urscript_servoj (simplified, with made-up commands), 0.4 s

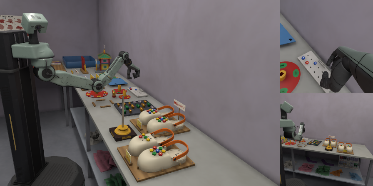R joints -45 62 74 1 -99 -1, 607 554 142, 0 0 -100, 69 73 0, 13, tips 22 34 129, 23 79 130, 8 52 89, -13 48 80. Torso joints 393. Base. Camera 849 -1330 667, -9 94 -33, 99 10 4
servoj([-0.7785, 1.0846, 1.2921, 0.0240, -1.7290, -0.0208])
rq_move(227)
set_thumb([0.022, 0.034, 0.129])
set_index([0.023, 0.079, 0.130])
set_middle([0.008, 0.052, 0.089])
set_ring([-0.013, 0.048, 0.080])
set_torso([0.393])
set_base([0.000, 0.000, 0.0000])

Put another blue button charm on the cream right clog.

servoj([-0.8040, 1.1112, 1.1436, -0.0070, -1.6077, 0.0163])
rq_move(226)
set_base([0.000, 0.000, -0.0005])
